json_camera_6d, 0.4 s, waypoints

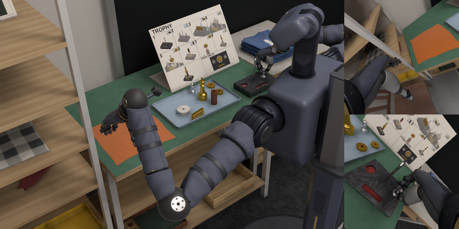R 420 -204 2061, 4 79 61, -74 -39 55, 8, tips 15 33 124, 23 56 125, 5 56 124, -10 43 56, -22 42 51. L -157 71 1462, 6 81 59, 71 38 -59, 96, tips 15 12 123, 21 -106 124, 4 -106 125, -13 -107 122, -28 -104 102. Base. Camera 1918, -6 -81 -59
{"right": {"position": [0.420, -0.204, 2.061], "rotation": [-0.676, 0.469, -0.569, -0.736, -0.392, 0.552], "gripper": 0.008, "thumb": [0.015, 0.033, 0.124], "index": [0.023, 0.056, 0.125], "middle": [0.005, 0.056, 0.124], "ring": [-0.010, 0.043, 0.056], "little": [-0.022, 0.042, 0.051]}, "left": {"position": [-0.157, 0.071, 1.462], "rotation": [0.703, -0.454, 0.548, 0.709, 0.381, -0.594], "gripper": 0.096, "thumb": [0.015, 0.012, 0.123], "index": [0.021, -0.106, 0.124], "middle": [0.004, -0.106, 0.125], "ring": [-0.013, -0.107, 0.122], "little": [-0.028, -0.104, 0.102]}, "base": [0.000, 0.000, 0.000]}

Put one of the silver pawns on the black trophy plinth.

{"right": {"position": [0.420, -0.202, 2.062], "rotation": [-0.676, 0.469, -0.569, -0.736, -0.390, 0.553], "gripper": 0.019, "thumb": [0.015, 0.026, 0.124], "index": [0.023, 0.065, 0.125], "middle": [0.005, 0.064, 0.124], "ring": [-0.011, 0.043, 0.056], "little": [-0.021, 0.041, 0.051]}, "left": {"position": [-0.157, 0.072, 1.462], "rotation": [0.703, -0.454, 0.547, 0.709, 0.380, -0.594], "gripper": 0.096, "thumb": [0.015, 0.012, 0.123], "index": [0.021, -0.106, 0.124], "middle": [0.004, -0.106, 0.125], "ring": [-0.013, -0.107, 0.122], "little": [-0.028, -0.104, 0.102]}, "base": [0.000, 0.000, 0.000]}
